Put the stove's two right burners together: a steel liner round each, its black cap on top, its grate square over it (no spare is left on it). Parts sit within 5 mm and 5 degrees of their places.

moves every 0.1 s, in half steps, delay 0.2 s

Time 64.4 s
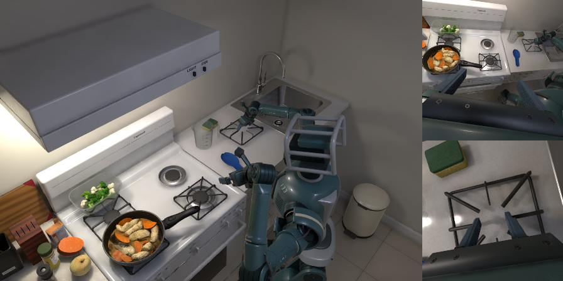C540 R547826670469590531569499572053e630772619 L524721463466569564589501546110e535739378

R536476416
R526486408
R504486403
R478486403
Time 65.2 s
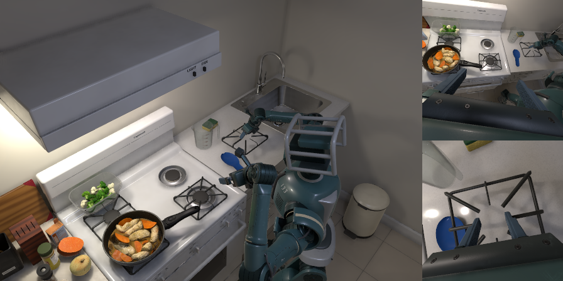C540 R548816634469590531570500572053e641776615 L524721463466569564589501546110e535739378

R433488418
R430486421
R428486424
R425486424
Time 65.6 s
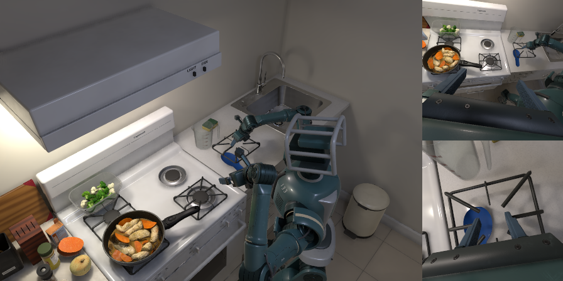C540 R533814615469590531570500571053e625768620 L524721463466569564589501546110e535739378

R426486425e391454489
R427488428502500501500e391454479
R423488430
R420492430
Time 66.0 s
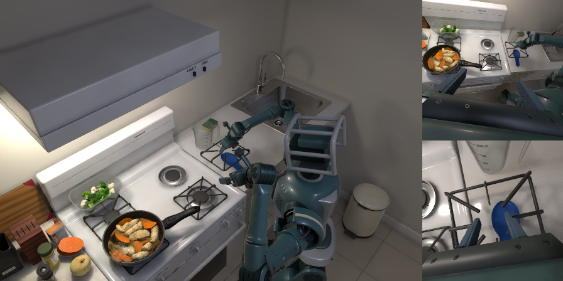C540 R517812598469590530570500571053e601758621 L524721463466569564589501546110e535739378

R419492435
R415494440
R411498444e409488445
R408502449e414492438
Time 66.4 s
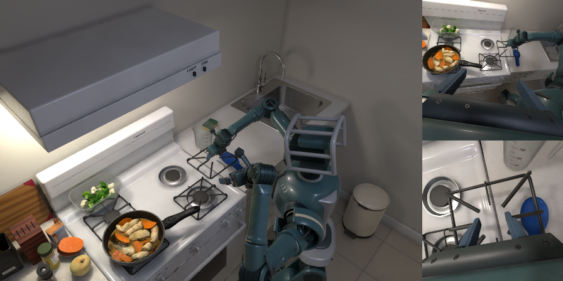C540 R499812583469590530570500571053e578752613 L524721463466569564589501546110e535739378

R407504456502498501500
R404510466
R401512477
R398520490
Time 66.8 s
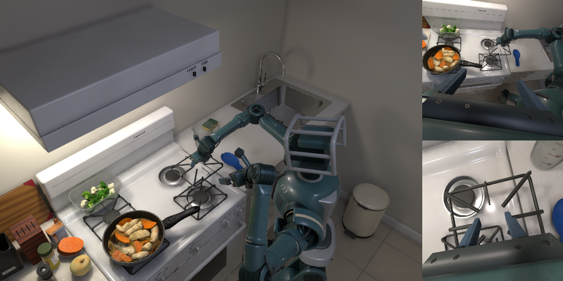C540 R478814572469590531570499572053e558751600 L524721463466569564589501546110e535739378

R402522501
R413524512
R428520519
R451514520
